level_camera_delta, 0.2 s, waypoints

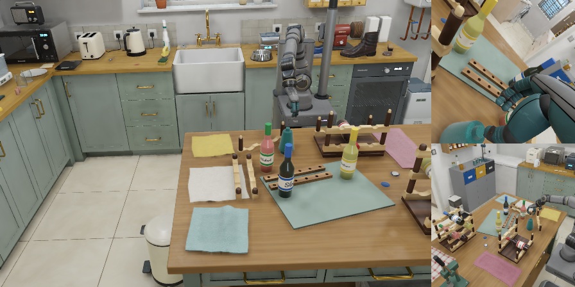R 326 703 1442, 0 100 0, 4 0 -100, 33, tips 12 17 104, 20 62 105, 5 62 105. Base. Camera 908, -2 51 86, 100 4 0

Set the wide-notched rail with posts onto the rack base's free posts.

R499500500500500500501t500500500i500500500m500500500 B511448500
